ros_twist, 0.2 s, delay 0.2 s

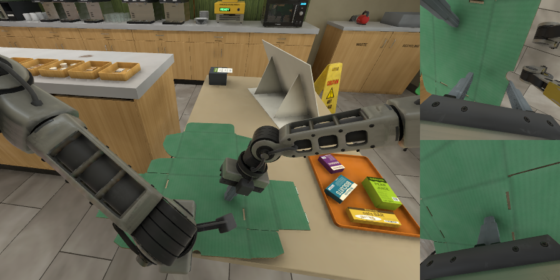R 413 -53 795, 3 31 -95, -5 -95 -31, 0. L 297 54 812, 35 -1 -94, -94 5 -35, 72. Base. Head 0 40. Camera 123 0 1240, 77 0 -64, 0 -100 0

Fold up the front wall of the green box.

right_twist: {linear: {x: 0.000, y: 0.000, z: 0.000}, angular: {x: 0.00, y: 0.00, z: 0.00}}
right_gripper: {position: 0.002}
left_twist: {linear: {x: 0.054, y: 0.011, z: 0.067}, angular: {x: -0.15, y: -0.34, z: -0.07}}
left_gripper: {position: 0.060}
cmd_vel: {linear: {x: 0.000, y: 0.000}, angular: {z: 0.00}}
head: {pan: 0.00, tilt: 0.00}
